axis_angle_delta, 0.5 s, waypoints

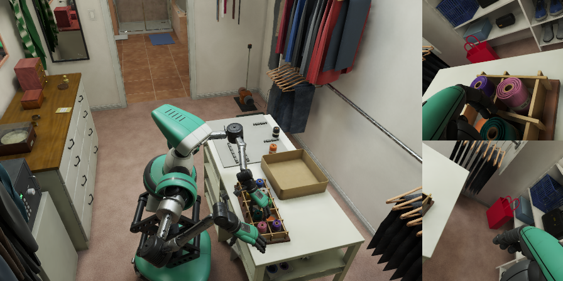R 378 -491 284, 0 0 -100, 100 0 0, 96, tips 15 -12 123, 21 106 124, 4 106 125, -13 107 122, -28 104 102. L 475 -176 79, 0 -3 -100, -82 57 -1, 59, tips 15 -10 125, 24 -84 125, 7 -84 125, -10 -41 66, -21 -39 60. Base. Camera 254 -1175 1293, -1 80 -60, 100 2 0

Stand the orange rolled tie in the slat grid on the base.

right position: 0.0 0.0 0.0
left position: 0.5 1.9 4.2; rotation: 0.00 0.00 1.00 2.3; gripper: 6.0; thumb: 0.0 0.0 0.0; index: 0.0 0.0 0.0; middle: 0.0 0.0 0.0; little: 0.1 0.0 -0.1
base: 0.0 0.0 0.0
